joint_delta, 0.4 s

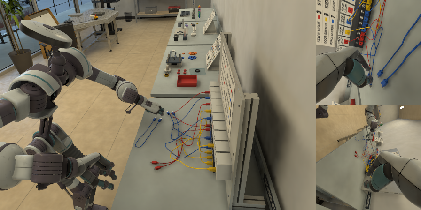R joints 92 107 -71 109 143 -55 -116, 535 -566 1143, 64 4 -76, 1 100 6, 8, tips 21 38 153, 23 79 155, 8 54 93. L joints 48 48 -48 135 -2 -96 23, 586 248 918, 25 59 -77, -95 32 -6, 9, tips 21 -37 153, 23 -79 155, 9 -54 93. Torso joints 483. Base. Camera 837 -1181 1830, -15 85 -50, 99 14 -6

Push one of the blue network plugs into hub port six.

R500500500500500500500501t500500500i500500500m500500500 L474484483468455517523500t500500500i501501500m500500500 B500500500
